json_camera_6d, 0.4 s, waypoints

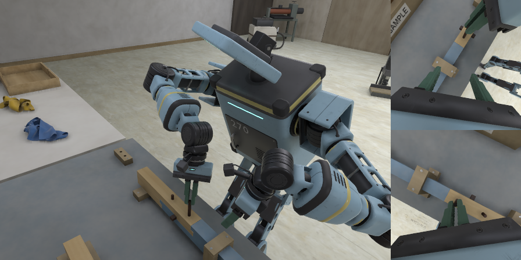R -16 213 819, -10 97 21, -98 -13 14, 8. L 101 226 728, -39 67 63, 51 -42 75, 70. Base. Camera 742, 4 -87 -50
{"right": {"position": [-0.016, 0.213, 0.819], "rotation": [-0.161, 0.191, -0.968, -0.982, -0.128, 0.138], "gripper": 0.008}, "left": {"position": [0.101, 0.226, 0.728], "rotation": [-0.769, -0.614, 0.177, 0.507, -0.418, 0.754], "gripper": 0.070}, "base": [0.000, 0.000, 0.000]}

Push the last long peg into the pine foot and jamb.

{"right": {"position": [-0.017, 0.237, 0.833], "rotation": [-0.161, 0.191, -0.968, -0.982, -0.127, 0.138], "gripper": 0.000}, "left": {"position": [0.101, 0.226, 0.728], "rotation": [-0.769, -0.614, 0.177, 0.507, -0.418, 0.754], "gripper": 0.070}, "base": [0.000, 0.000, 0.000]}
